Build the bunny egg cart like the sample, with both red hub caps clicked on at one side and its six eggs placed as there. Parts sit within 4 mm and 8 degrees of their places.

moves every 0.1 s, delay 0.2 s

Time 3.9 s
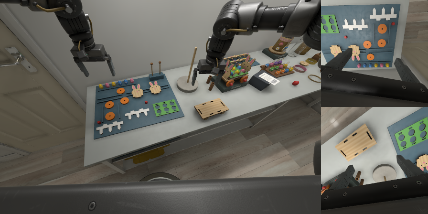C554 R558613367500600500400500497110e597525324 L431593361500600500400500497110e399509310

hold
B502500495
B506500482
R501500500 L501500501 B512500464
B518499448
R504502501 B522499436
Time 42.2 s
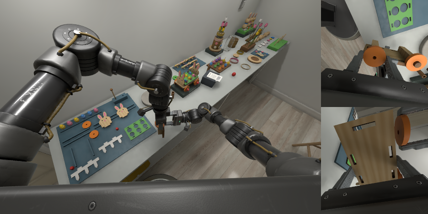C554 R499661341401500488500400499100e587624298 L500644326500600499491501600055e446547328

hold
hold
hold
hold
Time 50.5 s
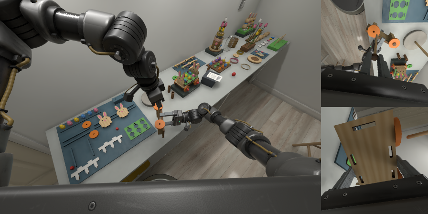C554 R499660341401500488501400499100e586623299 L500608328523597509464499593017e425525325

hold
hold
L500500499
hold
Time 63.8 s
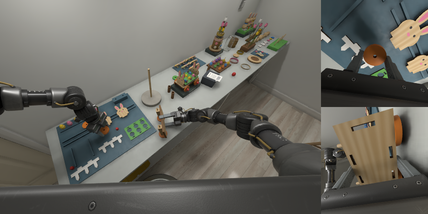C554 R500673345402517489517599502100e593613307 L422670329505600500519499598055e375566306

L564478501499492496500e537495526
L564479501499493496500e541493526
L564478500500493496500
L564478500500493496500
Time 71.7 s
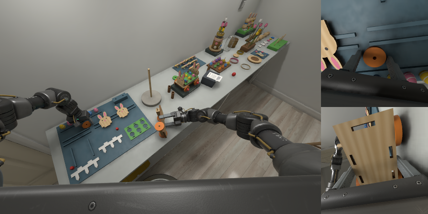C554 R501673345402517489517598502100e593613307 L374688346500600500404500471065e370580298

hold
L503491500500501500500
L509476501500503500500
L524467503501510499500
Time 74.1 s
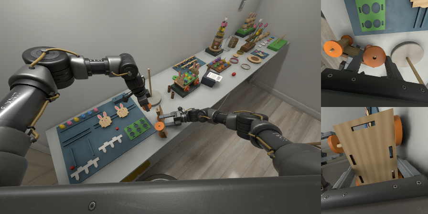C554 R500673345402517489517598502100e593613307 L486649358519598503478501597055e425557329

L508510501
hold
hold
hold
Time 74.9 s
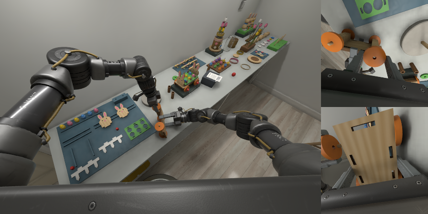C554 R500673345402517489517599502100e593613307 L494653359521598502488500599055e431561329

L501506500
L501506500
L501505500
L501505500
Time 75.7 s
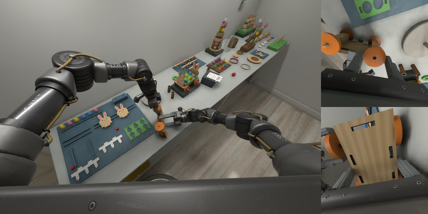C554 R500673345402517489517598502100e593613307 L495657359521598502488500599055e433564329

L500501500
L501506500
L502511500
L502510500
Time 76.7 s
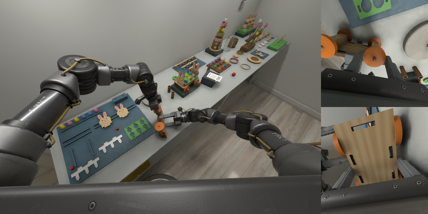C554 R500673345402517489517598502100e593613307 L496661359521598502488500599055e434566328

hold
hold
R500499499
R500498499
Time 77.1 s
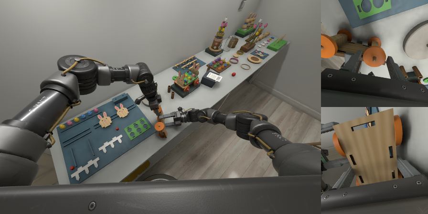C554 R500673345402517489517598502100e593613307 L496661359521598502488500599065e434566328

R500497500 L498490499
L494473499
L480467495500498501500
L460479489499495503500
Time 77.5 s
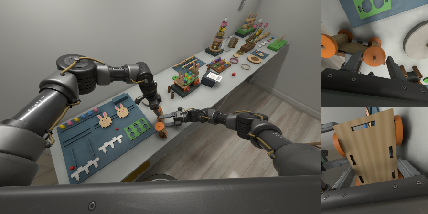C554 R500673344402517489517598503100e594613307 L495657359521598502488500599065e432564328

L444499483498492505500e454494495
L436515481498491506500e453502492
L435524480498490506500e452508488
L435527480498490506500e454513486
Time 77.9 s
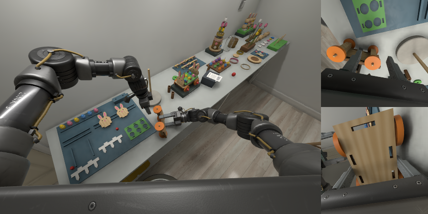C554 R501672345402518489517598503100e594613307 L477653354515599503480501598065e416559327

L436529480498490506500e458513485
L435529480498491506500e457513482
L435528480498491505500e459511481
L437527480498490505500
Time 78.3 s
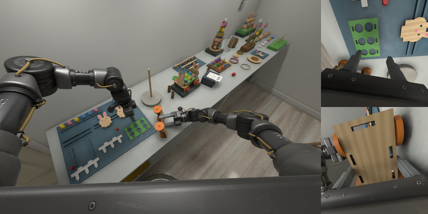C554 R500672345402517489517598503100e594613307 L451664346507600502467501594065e399565321

L445526483499491505500
L459526487499494504500
L476520492499497503500
L490511496
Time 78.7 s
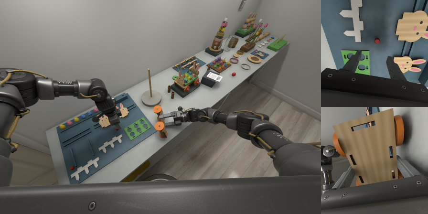C554 R501672345402518489517598503100e594613307 L430675340501600500456500590065e387570314

R500500500500500500500
L501500500
R500499499 L500500500
hold
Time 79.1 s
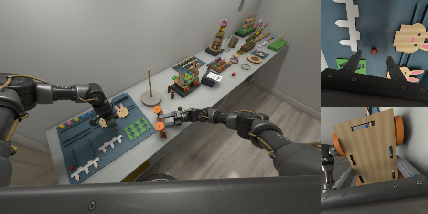C554 R500673345402518489517598503100e594613307 L427677339500600500455500589065e386571313

hold
L500500500500500500465
hold
hold
hold
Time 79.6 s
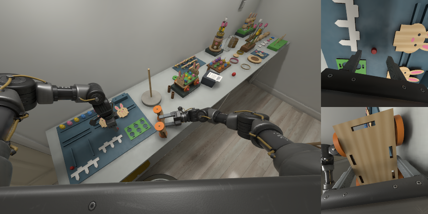C554 R500672344402518489518598503100e594613307 L427678339500600500455500589065e386571313

hold
hold
L501501500
L501511499
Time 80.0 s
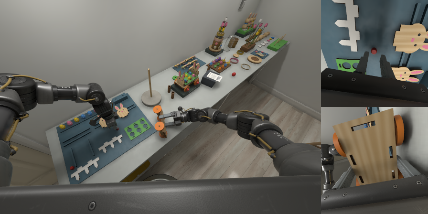C554 R501672345402518489518598503100e594613307 L427678339500600500455500589030e386571313

L500521499
L500526499
L500523500
L500514500
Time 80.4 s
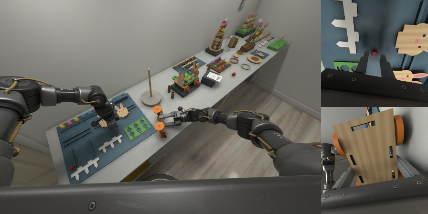C554 R500672344402518489518598503100e594613307 L427684339500600499455500589030e388576313

L500505499
hold
hold
hold
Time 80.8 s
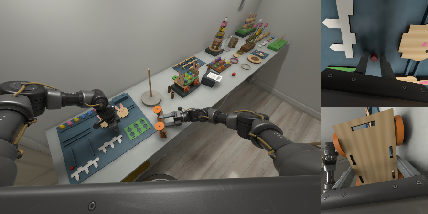C554 R501672345402518489518598503100e594613307 L428688339500600500455500589030e389579313

L500500500501500500470
hold
hold
L500499500
hold
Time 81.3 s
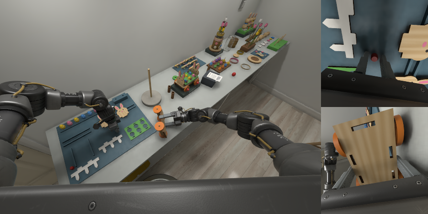C554 R501672345402518489518598503100e594613307 L428688339500600500455499589017e388579313

hold
L501497500
L506483502500501499500e500487504
L514467504500502498500e501478507
L532459510501504497500e511474513
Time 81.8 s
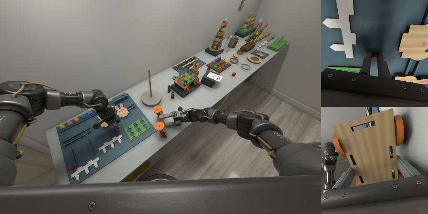C554 R501672344402518489518598503100e594613307 L428687339500600500455500589017e388577313

L549461514501507496500
L560464518501509495500
L562465519501510495500
L561466519502509495500
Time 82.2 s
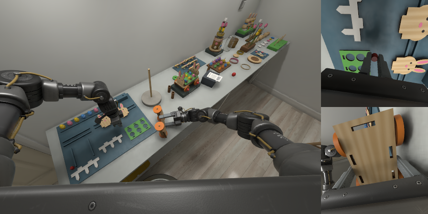C554 R501672345402518489518598503100e594613307 L441672343504600502462500592017e395568319

L561466519502509494500e538481516
L561465518502509494500
L562465519502510494500
L562468519502510495500
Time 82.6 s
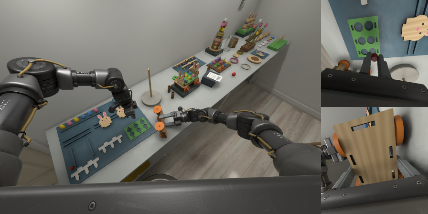C554 R501673345402518489518598503100e594613307 L465659350512599503473501596017e410562325

L560475518502509495500
L548491514501507496500
L532509508501504497500
L515513503
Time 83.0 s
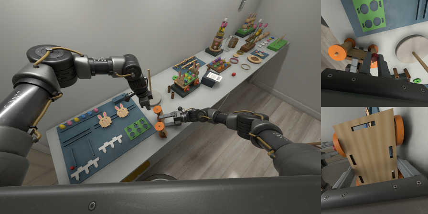C554 R500673344402518489518598503100e594613307 L488648357519598503486500599017e427558329

hold
hold
L499500499
hold
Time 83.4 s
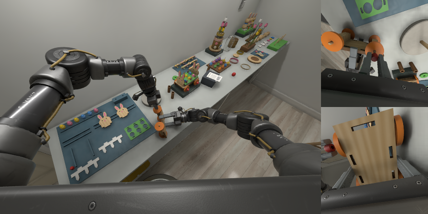C554 R501673344402518489518598503100e594613307 L494651359520598503488499599017e430561329

L500502500
L499504500
L499506499
L499506499
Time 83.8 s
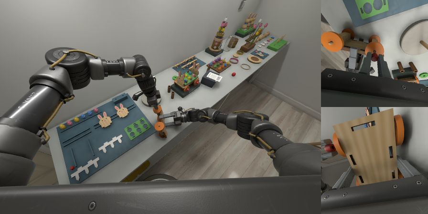C554 R500673344402518489518598503100e594613307 L494652359520598503488499599017e430561329

L500506500
L501505500
L502506500
L502506500
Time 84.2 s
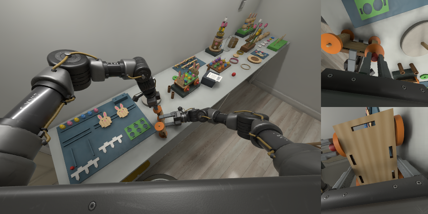C554 R500673345402518489518598503100e594613307 L494654359520598503488499599017e431563329

L501506500
hold
hold
hold
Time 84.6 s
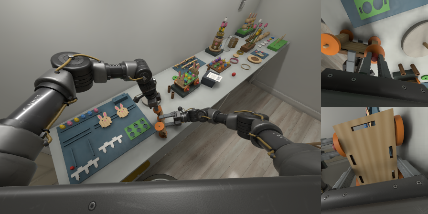C554 R500673344402518489518598503100e594613307 L495657359520598503488499599017e432564329

L500500500500500500510
hold
hold
hold
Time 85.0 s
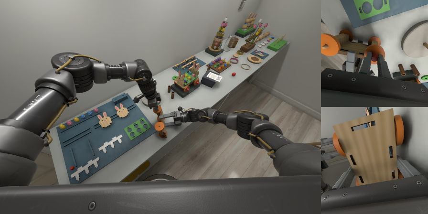C554 R500673344402518489518598503100e594613307 L495657359520598503488499599017e432564329

L499497499e498495500
L493488496e489488500
L484478491500499500500e479481501
L468480480499496501500e461484497
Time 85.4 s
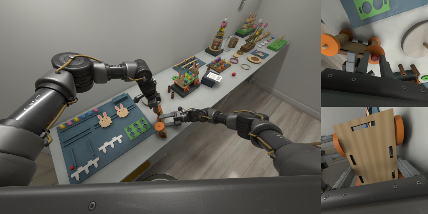C554 R500673344402518489518598503100e594613307 L494656359521598503488499599027e431562329

L454490469499493502500
L445502462498492503500
L443509461498492503500
L443514461498492503500
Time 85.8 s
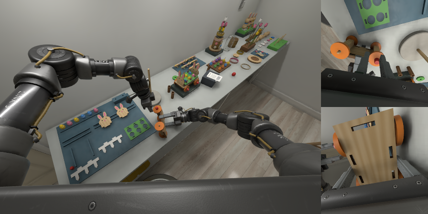C554 R500672344402518489517598503100e594613307 L481650350519598504482500598027e413558327

L443514460498492503500e449506480
L444514460498492503500
L444513460499492503500
L443515460499492503500
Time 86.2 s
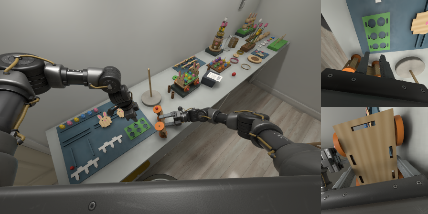C554 R500672344402518489518598503100e594613307 L459655335514599504471501596027e393561319

L443514461498492503500
L444514461498492503500e454505464
L443513461498492503500e453503459
L443514460499492503500e455502455
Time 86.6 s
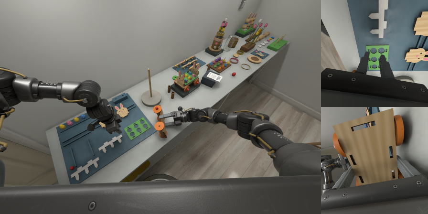C554 R501672345402518489518598503100e594613307 L438660320510599503461501592027e374565306

L444514460498492503500
L444513461499492503500
L443513460499492503500
L443514460499492503500
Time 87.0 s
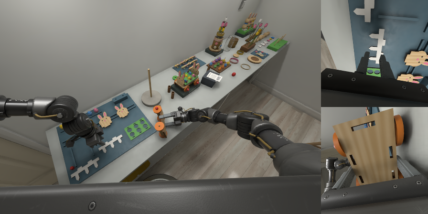C554 R501673345402518489518598503100e594613307 L416666305506600502451501587027e358566288

L444514460498492502500
L444514461498492503500
L446514463499493503500
L458515470499494502500
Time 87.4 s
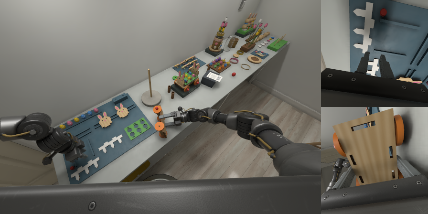C554 R501673345402518489518598503100e594613307 L394671290503600501442501582027e346565263

L472516480500496501500
L486512491500498501500
L495506497
hold
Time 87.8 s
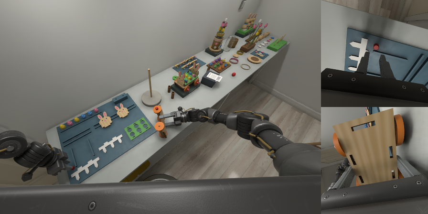C554 R501673345402518489518598503100e594613307 L379677279501600500436500577027e343565252

hold
hold
hold
L499511500500500500503
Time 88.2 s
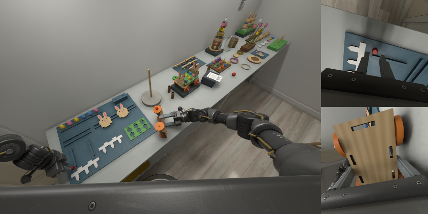C554 R501673345402518489518598503100e594613307 L378678279500600500436500577027e343565251

L498521500
L498526499
L499522500
L500513500
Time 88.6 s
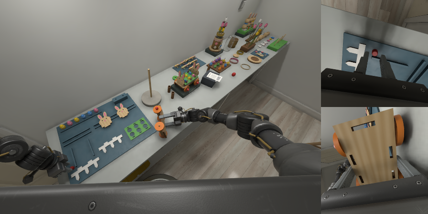C554 R500673345402518489518598503100e594613307 L378683279500600500436500577030e344568254

hold
L500500500
hold
hold
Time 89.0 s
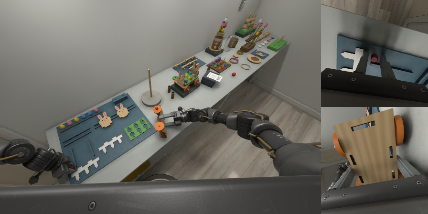C554 R501673345402518489518598503100e594613307 L378688279500600500436500577030e344570256

L500500500500500500470
hold
hold
hold
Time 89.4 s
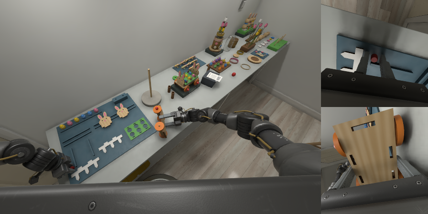C554 R501673344402518489518598503100e594613307 L378688279500600500436500577017e344570256

L504491501
L510475504500501499500
L525466511501503499500
L544471518501506498500
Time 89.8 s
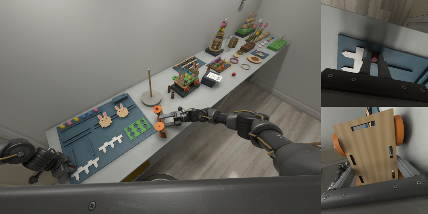C554 R501673344402518489518598503100e594613307 L379684279500600500437500577017e344568255

L560478525501509498500
L564482528500509497500
L565482529501509497500e527508563
L564482527501509497500e533505565
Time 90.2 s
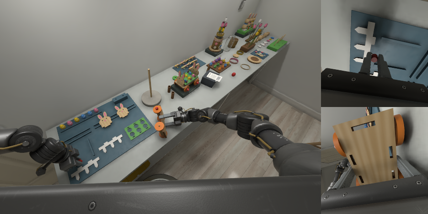C554 R501673345402518489518598503100e594613307 L399674288503600502444501583017e348570268

L565481526502509497500e540503565
L565481527501509497500e545500563
L565481528501509497500e549498559
L565482528501509497500e552495555
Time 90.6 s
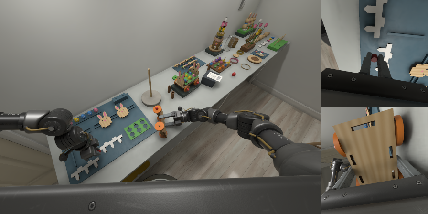C554 R501672345402518489518598503100e594613307 L423667298508600503454501589017e363571293

L564482526501509496500e554493547
L564482526501509496500e553489542
L565481526502509496500
L565481527502509497500
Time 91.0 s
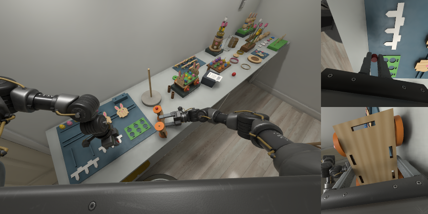C554 R500672344402518489518598503100e594613307 L448660309512599503466502594017e383568312

L565481527502509497500
L565481527501509497500
L564482527501509496500
L563482527502509496500e551486515
